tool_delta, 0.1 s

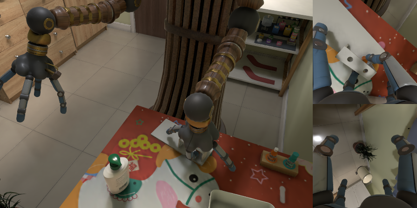R -438 563 593, -29 87 -41, -93 -35 -9, 195, tips 0 -110 179, 110 0 179, 0 109 179, -110 0 179. L 156 731 520, 14 97 19, 59 -24 77, 14, tips 0 17 178, 133 0 167, 0 -17 178, -134 0 167. Base. Camera 762, 0 69 72, 100 0 0

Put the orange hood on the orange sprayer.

R500500500i501500501m500500500r499500501 L500510503500500500486t500493497i492500505m500510495r508500505 B500500500
